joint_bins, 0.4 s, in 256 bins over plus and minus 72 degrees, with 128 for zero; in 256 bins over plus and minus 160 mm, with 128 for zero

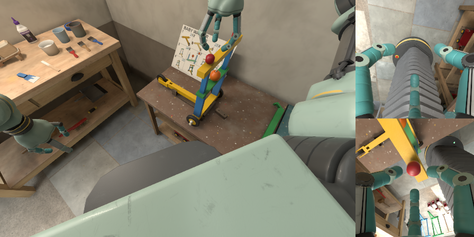R joints 118 53 -94 104 -117 131 33, 444 -295 497, 0 -1 -100, -88 47 0, 45, tips 0 -31 146, 26 15 146, -27 15 146. L joints 105 60 -124 116 111 -80 -123, 423 331 243, 0 0 -100, 94 -33 0, 70, tips 0 43 147, 37 -21 146, -36 -21 147. Torso joints 482. Base. Camera 90 -24 742, 48 -19 -86, -37 -93 0

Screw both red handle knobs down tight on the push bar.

142 131 117 125 132 131 70 82 128 128 128 128 128 128 128 128 128 128 128 128 128 128 128 128 126 128 128 128 128 128 128 128 128 128 128 128 128 128
